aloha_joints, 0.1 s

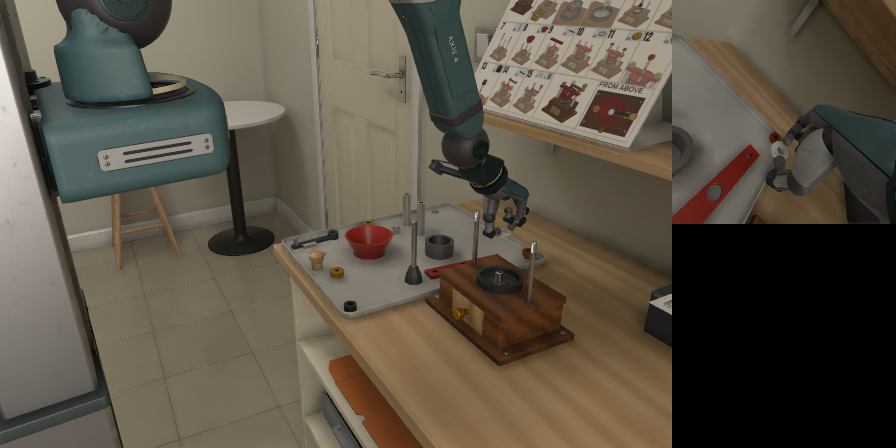R joints -1 72 87 -19 0, 683 25 73, 6 0 -100, 100 1 6, 11, tips 18 28 106, 18 64 108, 6 44 65. Torso joints 820. Base. Camera -37 -667 525, 42 81 -40, 88 -48 -4
[-0.016, 1.262, 1.511, -0.335, 0.002, 0.12, 0.018, 0.028, 0.106, 0.018, 0.064, 0.108, 0.006, 0.044, 0.065, 0.820, 0.000, 0.000, 0.000]

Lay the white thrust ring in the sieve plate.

[0.061, 1.183, 1.656, -0.396, 0.000, 0.08, 0.018, 0.029, 0.105, 0.019, 0.060, 0.107, 0.006, 0.044, 0.064, 0.820, 0.000, 0.000, 0.000]
